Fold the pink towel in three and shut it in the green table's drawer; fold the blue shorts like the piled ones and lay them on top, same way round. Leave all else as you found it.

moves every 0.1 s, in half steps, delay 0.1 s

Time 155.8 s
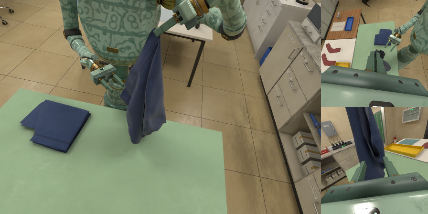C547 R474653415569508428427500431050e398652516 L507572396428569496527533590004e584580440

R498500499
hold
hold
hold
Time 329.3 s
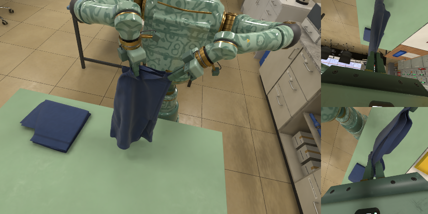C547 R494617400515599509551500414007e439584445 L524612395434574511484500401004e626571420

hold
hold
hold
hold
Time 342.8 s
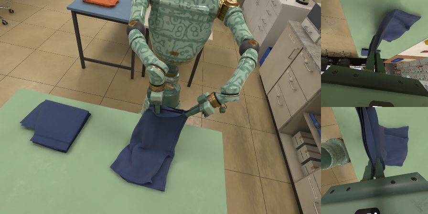C547 R523675405516597484485486402007e489617481 L554669401432573500485486402004e625613463

L501498496
R499498498 B499500500
hold
hold
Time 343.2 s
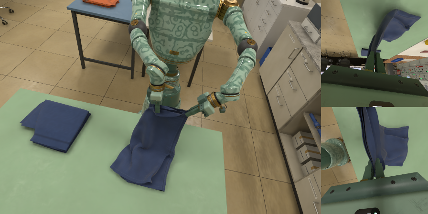C547 R523675405516597483485486402007e491616482 L554669401432573500485486402004e624613464

R501498502
hold
hold
hold
R500512515496500501500 L503514516496500501500
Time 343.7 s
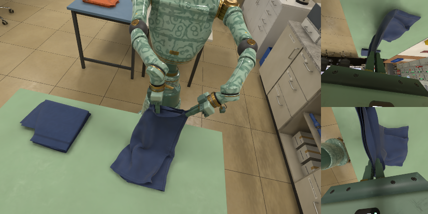C547 R523675405515597483485486402007e491616482 L554669401432573500485486402004e624613464

R502528527490500503500 L503530530492500502500e544524514
R501536533488500501500 L504536536490500501500e549530517
R503534532490500501500 L506534534488500501500e544520516
R503536532490500501500 L506536536490500501500
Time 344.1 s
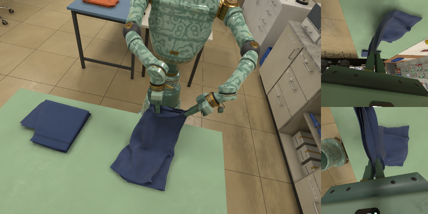C547 R523680409514596478485480403007e482623485 L555674405431573496485481403004e631616466

R503536532490500501500 L506536536490500501500
R504536534490500501500 L504536536490500501500
R503534532490500503500 L504536536490500503500
R503534532490500503500 L504536534490500503500
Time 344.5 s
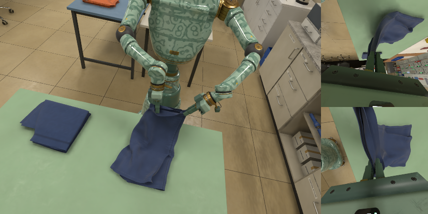C547 R524688416514595471485473405007e473630489 L556682413431571490485473405004e639620470

R505534532490500501500 L506536534488500501500
R505534532490500501500 L504536534488502501500
R503534532488502501500 L504534534490502501500
R503532530488500501500 L505534532490500501500
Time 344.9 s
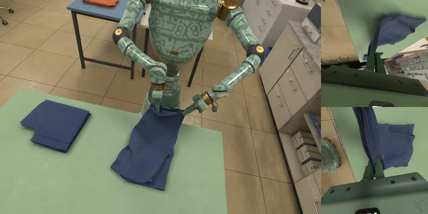C547 R525695423512592464486465407007e469635494 L557690420430569485486465408004e644624474

R501530525490500503500 L504532528490500501500
R502530522490500503500 L504532526488500501500
R503532524490500501500 L505532524488500501500
R503530524488500501500 L504530526490500501500
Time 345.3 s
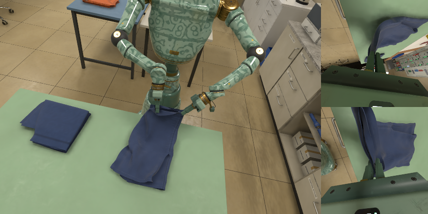C547 R526702428510589456486458410007e466641498 L557698426429567479486458411004e647627477

R502530522488500501500 L504532526490500501500
R503530524490500501500 L503532524488500501500
R503530524490500503500 L505532524488500503500
R502530522488500501500 L504532526490500503500e505524515
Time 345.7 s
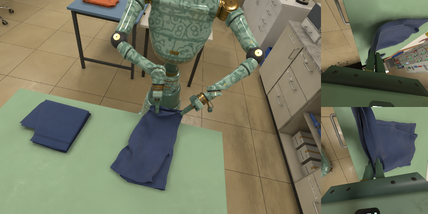C547 R527709433510586449487451414007e465646503 L558705431428565474486450414004e648630479

R503530524488500501500 L504532526490500501500e507534525
R501530525488500503500 L502532527490500501500e511546536
R502530522488500501500 L504530526488500501500e511552543
R502528520488500501500 L504530520486500502500e507550544
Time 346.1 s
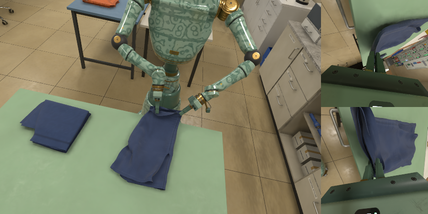C547 R527716438508581442488443419007e465651508 L558712436427561469487444418004e650637484

R503524516488500501500 L505526515486500502500e502544541
R501522512488500501500 L502524514488500501500e501540539
R501522512486500502500 L503526516488500501500e499538538
R502522514486500502500 L503526516486500502500
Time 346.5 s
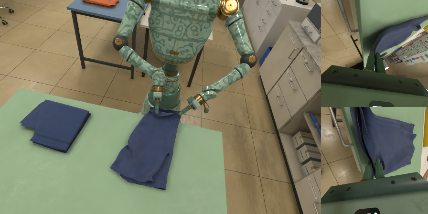C547 R528722441507576435488436424007e466656512 L559718440427557464488437424004e651646493

R502522514486500502500 L502524514486500502500
R502524514488500501500 L502526514486500502500
R502522514488500501500 L502526514486500502500
R501520512486500502500 L503524516486500502500
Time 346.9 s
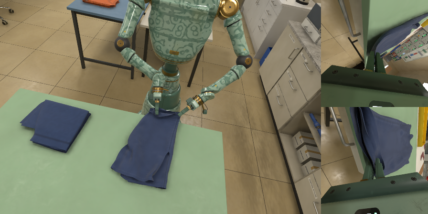C547 R528728444506569428489429430007e468660516 L560724443426553458489429430004e650653499

R503520512486500502500 L502522514488500503500
R502512508 L500514508492500502500
hold
hold
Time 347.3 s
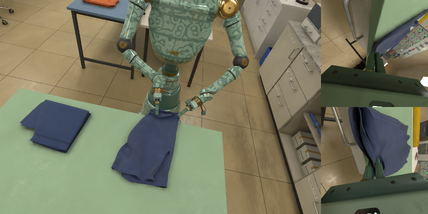C547 R528732446505563423490423437007e470663520 L560728445425547454490423437004e648657504

hold
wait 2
R498500501
hold
R498498501
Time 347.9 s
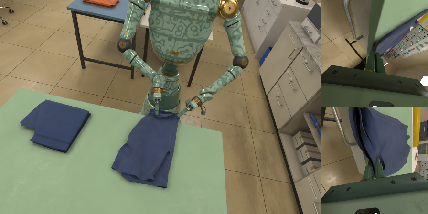C547 R528732446505563423490423436007e470663520 L560728445425548454490423437004e648657504

hold
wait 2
R502498501500500500505
R502498501500500500509
R505498503
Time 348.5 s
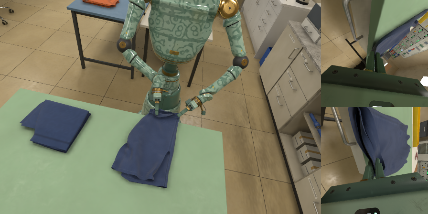C547 R528732446505563423490423436009e470663520 L560728445425548454490423437004e648657504

R505498503500500500508
R505498503 L501500502
R505496503
R504492507
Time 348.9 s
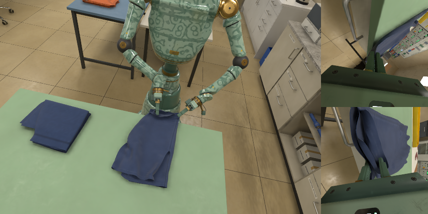C547 R529731447505563423490424436024e471663520 L560728445425548454490423437004e648657504

R504488513
R503486518
R503484518
R503484516
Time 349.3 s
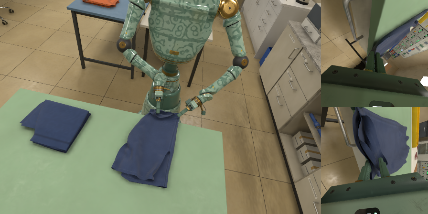C547 R530729449506564423490424436024e469663521 L560728446425548454490423437004e648657504

R503486518
R502484520
R500482523498500501503e485500506
R499480525
